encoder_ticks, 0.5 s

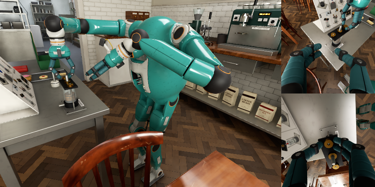R joints 95 34 -69 72 -89 95 70, 531 -57 998, 0 0 -100, -97 23 0, 27, tips 0 -22 145, 12 22 146, -12 21 146. L joints 40 66 -18 133 -113 62 -69, 456 150 1055, 58 -55 -60, -68 -73 1, 34, tips 0 26 146, 12 -25 147, -12 -25 147. Torso joints 483. Base. Camera 672 770 1268, -54 -72 -43, -81 59 3
3129,2439,1267,2869,1033,3124,2849,27,0,-22,145,12,22,146,-12,21,146,2500,2800,1843,3557,767,2751,1268,34,0,26,146,12,-25,147,-12,-25,147,483,0,0,2048

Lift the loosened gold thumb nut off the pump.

3128,2441,1264,2872,1033,3119,3344,15,0,-16,144,12,17,145,-12,16,146,2500,2800,1843,3557,767,2751,1268,34,0,26,146,12,-25,147,-12,-25,147,483,0,0,2048
